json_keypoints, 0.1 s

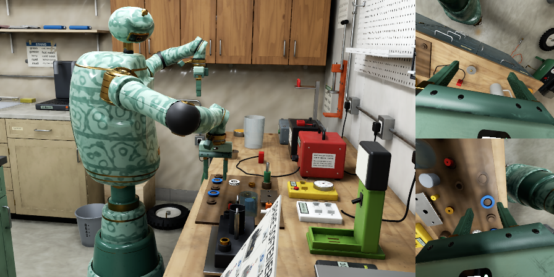R 361 -205 86, 0 -1 -100, -99 14 0, 53. L 309 341 310, 0 0 -100, 0 100 0, 110. Base. Camera 276 -1489 542, 4 97 -24, 100 -4 1
{"right": {"points": [361.0, -204.0, 206.2, 397.5, -210.7, 86.3, 324.9, -200.1, 86.1]}, "left": {"points": [309.5, 341.3, 429.5, 309.3, 406.4, 309.6, 309.4, 276.4, 309.5]}, "base": [0.0, 0.0, 0.000]}

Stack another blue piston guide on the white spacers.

{"right": {"points": [358.9, -194.3, 178.9, 395.7, -200.2, 59.1, 323.0, -189.7, 58.8]}, "left": {"points": [309.2, 340.8, 429.7, 309.1, 405.9, 309.7, 309.2, 275.9, 309.7]}, "base": [0.0, -0.2, 0.000]}
